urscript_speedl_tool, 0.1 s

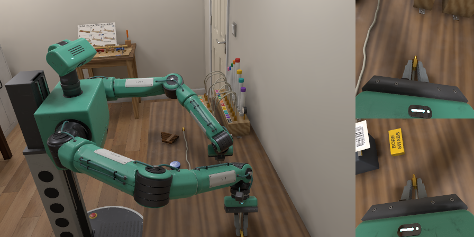R 171 880 727, -3 85 -53, -100 -2 3, 15. L 144 885 1176, 0 82 57, 100 0 0, 15. Base. Camera 921, -3 49 87, 100 6 0

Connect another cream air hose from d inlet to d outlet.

speedl(in_tool([0.017, 0.009, -0.137, -0.03, -1.04, 0.06]), a=5) # right
rq_move(254) # right
speedl(in_tool([0.033, 0.000, -0.115, 0.00, -0.89, 0.00]), a=5) # left
rq_move(254) # left
set_base([0.000, 0.000, 0.00])
